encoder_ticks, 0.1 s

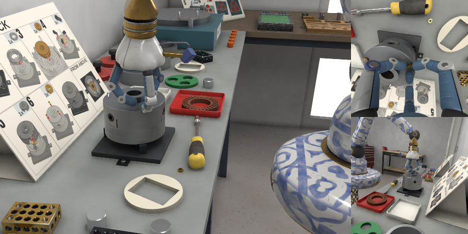R joints 9 20 23 105 -17 55 -46, 500 55 116, 6 -9 -99, 37 93 -6, 14, tips 0 -15 132, 13 8 133, -13 7 132. Torso joints 450. Base. Camera 264 733 426, 21 -88 -42, -97 -24 0
2149,2277,2314,3246,1857,2672,1528,14,0,-15,132,13,8,133,-13,7,132,450,0,0,2048

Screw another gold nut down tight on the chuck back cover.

2191,2287,2367,3247,1832,2674,1257,6,0,-10,132,9,6,133,-9,5,132,450,0,0,2048
